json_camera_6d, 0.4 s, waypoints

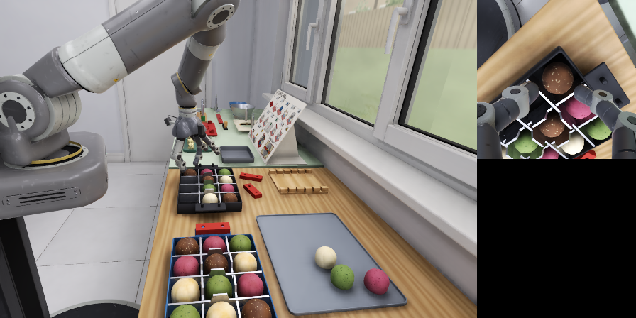R -174 15 997, -4 91 40, 55 -32 77, 42, tips 0 -34 176, 30 124 158, 0 32 178, -30 123 158. Base. Camera 462, 5 -93 -37
{"arm": {"position": [-0.174, 0.015, 0.997], "rotation": [-0.832, -0.253, 0.494, 0.554, -0.317, 0.770], "gripper": 0.042, "thumb": [0.000, -0.034, 0.176], "index": [0.030, 0.124, 0.158], "middle": [0.000, 0.032, 0.178], "ring": [-0.030, 0.123, 0.158]}, "base": [0.000, 0.000, 0.000]}

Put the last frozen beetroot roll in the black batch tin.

{"arm": {"position": [-0.066, 0.040, 0.893], "rotation": [-0.833, -0.250, 0.494, 0.553, -0.310, 0.774], "gripper": 0.054, "thumb": [0.000, -0.040, 0.176], "index": [0.030, 0.125, 0.157], "middle": [0.000, 0.038, 0.178], "ring": [-0.030, 0.125, 0.156]}, "base": [0.000, 0.000, 0.000]}
